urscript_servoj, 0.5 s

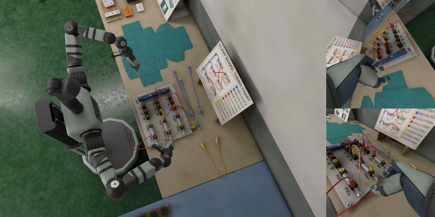R joints 158 64 10 108 26 -34 -47, 444 -288 931, -29 47 -83, 94 32 -15, 13, tips 13 22 105, 13 58 105, 6 37 62, -8 34 56. L joints 160 59 28 119 37 -33 -86, 421 227 988, -1 0 -100, -45 89 0, 13, tips 12 -22 104, 13 -57 106, 6 -37 62, -8 -34 55. Torso joints 658. Base. Camera 389 -602 2408, 8 33 -94, 94 -33 -4
servoj([2.7495, 1.1186, 0.1817, 1.8882, 0.4559, -0.5879, -0.8122]) # right
rq_move(215) # right
set_thumb([0.013, 0.022, 0.105]) # right
set_index([0.013, 0.058, 0.105]) # right
set_middle([0.006, 0.037, 0.062]) # right
set_ring([-0.008, 0.034, 0.056]) # right
servoj([2.7943, 1.0309, 0.4954, 2.0852, 0.6432, -0.5674, -1.4980]) # left
rq_move(215) # left
set_thumb([0.012, -0.022, 0.104]) # left
set_index([0.013, -0.057, 0.106]) # left
set_middle([0.006, -0.037, 0.062]) # left
set_ring([-0.008, -0.034, 0.055]) # left
set_torso([0.658])
set_base([0.000, 0.000, 0.0000])

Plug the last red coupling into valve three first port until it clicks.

servoj([2.9030, 1.1750, 0.0101, 2.0259, 0.3406, -0.3938, -1.4008]) # right
rq_move(213) # right
set_middle([0.006, 0.036, 0.062]) # right
set_index([0.013, -0.058, 0.105]) # left
set_middle([0.005, -0.037, 0.062]) # left
set_base([0.000, 0.000, 0.0005])
